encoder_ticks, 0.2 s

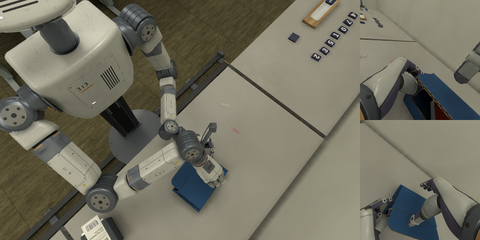R joints 58 4 -63 91 26 -96 63, 556 80 201, -8 2 -100, 100 5 -8, 96, tips 15 -12 123, 21 106 124, 4 106 125, -13 107 122, -27 101 104. L joints 2 15 -40 109 -50 -76 136, 527 138 93, 81 -21 -55, -30 -95 -8, 0, tips 15 -35 124, 23 -51 124, 6 -48 125, -10 -43 56, -22 -42 51. Torso joints 769. Base. Camera 550 -53 1013, -24 23 -94, 72 70 -2
2713,2092,1327,3083,2348,951,2768,96,15,-12,123,21,106,124,4,106,125,-13,107,122,-27,101,104,2071,2215,1589,3292,1481,1182,3592,0,15,-35,124,23,-51,124,6,-48,125,-10,-43,56,-22,-42,51,769,0,0,2048

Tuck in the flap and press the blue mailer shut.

2713,2060,1313,3048,2356,958,2745,96,15,-12,123,21,106,124,4,105,125,-13,107,122,-28,104,102,2073,2214,1588,3290,1482,1184,3589,0,13,-44,121,21,-44,121,6,-47,123,-10,-43,56,-21,-42,51,768,0,0,2048
